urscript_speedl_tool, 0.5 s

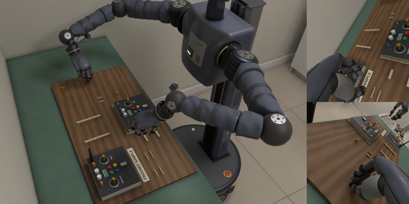R -326 978 1190, 2 100 -3, 66 -4 -75, 4, tips 14 36 125, 24 56 126, 6 54 125, -10 40 61, -21 40 55. L -21 880 746, 0 100 0, 98 0 -18, 23, tips 15 -28 125, 23 -66 126, 7 -66 125, -10 -40 66, -22 -39 60. Base. Camera 1018, 1 69 72, 100 -1 0

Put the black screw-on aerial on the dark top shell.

speedl(in_tool([-0.001, 0.063, -0.057, 0.00, 0.01, -0.13]), a=5) # right
rq_move(255) # right
set_thumb([0.002, -0.001, -0.001]) # right
set_index([0.000, 0.000, 0.000]) # right
set_middle([0.000, 0.000, 0.000]) # right
set_ring([0.000, 0.002, -0.005]) # right
set_little([-0.001, 0.004, -0.006]) # right
speedl(in_tool([0.000, 0.000, 0.000, 0.00, 0.00, 0.00]), a=5) # left
rq_move(195) # left
set_thumb([0.000, 0.000, 0.000]) # left
set_index([0.000, 0.000, 0.000]) # left
set_middle([0.000, 0.000, 0.000]) # left
set_ring([0.000, 0.000, 0.000]) # left
set_little([0.000, 0.000, 0.000]) # left
set_base([0.000, 0.000, 0.000])
